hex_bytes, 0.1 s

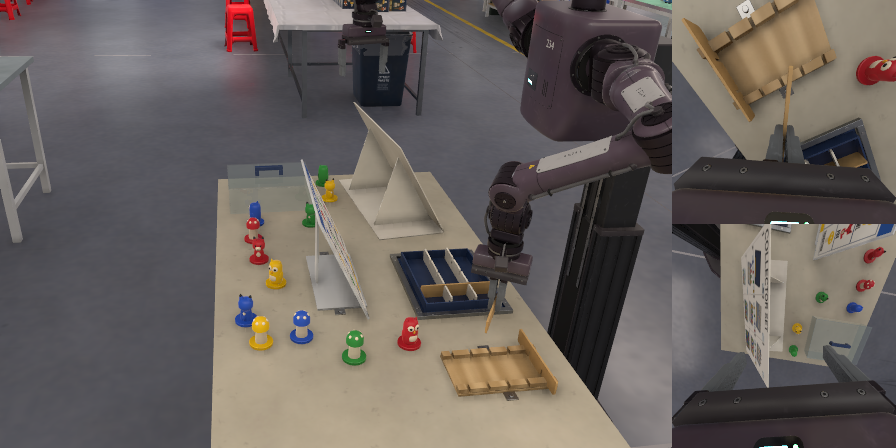R 84 426 1760, 0 100 0, -92 0 -40, 110. L 353 752 1115, 0 100 0, -92 0 40, 3. Base. Camera 840, 1 46 89, 100 -3 0

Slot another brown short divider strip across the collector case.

8008008008008008000007029107DA8017EE981FF7800800800
